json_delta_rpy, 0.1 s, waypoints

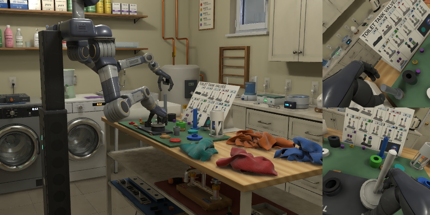R 438 -81 62, 7 39 -92, 98 -18 0, 60, tips 15 -5 124, 15 98 125, 6 43 73, -10 39 63, -21 39 58. L 681 278 215, 0 0 -100, -94 35 0, 40, tips 15 -20 124, 23 -74 125, 6 -74 125, -10 -40 66, -21 -39 59. Base. Camera -468 -1840 451, 46 87 -15, 88 -47 0

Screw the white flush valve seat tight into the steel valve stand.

{"right": {"position": {"x": 1.3, "y": -1.3, "z": 1.6}, "rotation": {"roll": 0.5, "pitch": -0.2, "yaw": 18.6}, "grip": 0.63, "thumb": {"thumb_x": -0.3, "thumb_y": 1.5, "thumb_z": 0.0}, "index": {"index_x": 0.1, "index_y": 0.2, "index_z": 0.0}, "middle": {"middle_x": 0.0, "middle_y": 0.2, "middle_z": 0.2}, "ring": {"ring_x": 0.0, "ring_y": 0.2, "ring_z": 1.3}, "little": {"little_x": 0.4, "little_y": 0.0, "little_z": 0.6}}, "left": {"position": {"x": 0.4, "y": -0.4, "z": -0.1}, "rotation": {"roll": 0.1, "pitch": 0.0, "yaw": -0.5}, "thumb": {"thumb_x": -0.1, "thumb_y": -0.1, "thumb_z": 0.2}, "middle": {"middle_x": -0.2, "middle_y": -0.1, "middle_z": 0.0}, "ring": {"ring_x": 0.0, "ring_y": -0.1, "ring_z": 0.2}, "little": {"little_x": 0.0, "little_y": -0.2, "little_z": -0.8}}, "base": {"forward": 0.6, "left": 0.4, "turn_left": 0.0}}
